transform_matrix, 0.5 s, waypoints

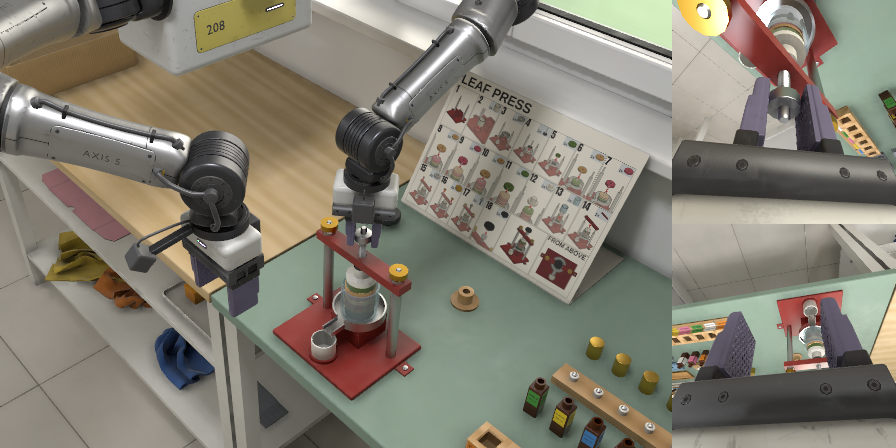R 471 -341 326, 0 0 -100, -100 0 0, 60. L 428 -51 227, 0 0 -100, 77 64 0, 26. Base. Camera 1067 -728 994, -56 54 -63, 68 73 2
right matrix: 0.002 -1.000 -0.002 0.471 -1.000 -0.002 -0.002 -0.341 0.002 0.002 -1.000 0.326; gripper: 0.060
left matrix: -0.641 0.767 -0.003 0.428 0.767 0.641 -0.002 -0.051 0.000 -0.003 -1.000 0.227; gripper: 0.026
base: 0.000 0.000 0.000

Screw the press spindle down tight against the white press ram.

right matrix: 0.001 -1.000 0.003 0.471 -1.000 -0.001 -0.001 -0.341 0.001 -0.003 -1.000 0.326
left matrix: -0.154 0.988 -0.001 0.429 0.988 0.154 0.001 -0.052 0.002 -0.001 -1.000 0.227; gripper: 0.000
base: -0.001 0.000 0.000
